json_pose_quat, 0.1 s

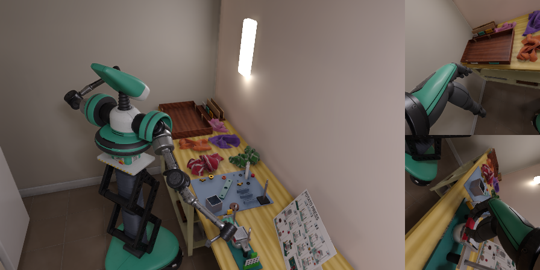R -91 -706 930, 36 -24 -90, 62 79 4, 23, tips 15 27 124, 23 65 125, 6 65 125, -10 43 56, -22 42 50. L 394 314 1250, 0 0 -100, -100 0 0, 96, tips 15 12 123, 21 -106 124, 4 -106 125, -13 -107 122, -28 -104 102. Base. Camera -960 -1010 2044, 75 41 -52, 50 -86 4
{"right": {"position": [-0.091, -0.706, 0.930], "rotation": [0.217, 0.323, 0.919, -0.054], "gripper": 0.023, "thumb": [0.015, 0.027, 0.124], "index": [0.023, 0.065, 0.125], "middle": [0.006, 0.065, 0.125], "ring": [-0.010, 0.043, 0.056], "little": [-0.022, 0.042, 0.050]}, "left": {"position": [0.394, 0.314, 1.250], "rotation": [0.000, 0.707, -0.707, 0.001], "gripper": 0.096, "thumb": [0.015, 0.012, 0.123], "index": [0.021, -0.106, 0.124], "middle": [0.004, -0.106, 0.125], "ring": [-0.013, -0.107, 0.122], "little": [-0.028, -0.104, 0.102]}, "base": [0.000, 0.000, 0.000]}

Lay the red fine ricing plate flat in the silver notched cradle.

{"right": {"position": [-0.089, -0.709, 0.926], "rotation": [0.218, 0.322, 0.919, -0.057], "gripper": 0.008, "thumb": [0.017, 0.047, 0.118], "index": [0.023, 0.055, 0.122], "middle": [0.005, 0.055, 0.121]}}
